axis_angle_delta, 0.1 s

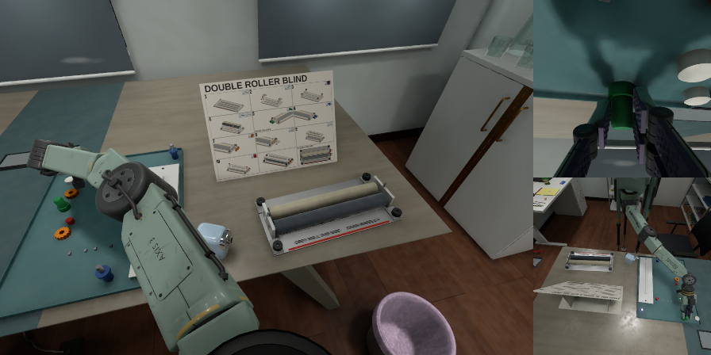R 849 617 791, 66 35 -67, -47 88 0, 21. Base. Head 2 45. Camera 238 3 1344, 71 2 -70, 3 -100 0

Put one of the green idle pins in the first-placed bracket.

position: 0.0 0.0 1.3; gripper: 0.0
base: 0.0 0.0 0.0
head: 0.1 0.1
